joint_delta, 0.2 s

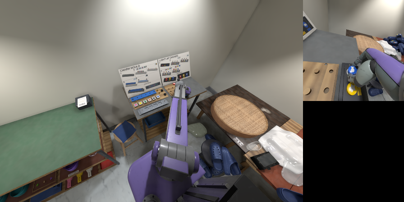R joints 46 79 125 143 54 -86, 483 -568 43, 31 -16 -94, -47 -88 0, 7, tips 14 30 122, 15 69 123, 7 33 77, -8 30 70, -17 31 62. Torso joints 659. Base. Head -31 50. Camera 21 129 814, 54 -33 -77, -52 -85 0

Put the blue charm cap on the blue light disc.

R500496501498497503493t500505499i501495499m500500500r500500499l501500501 E500500
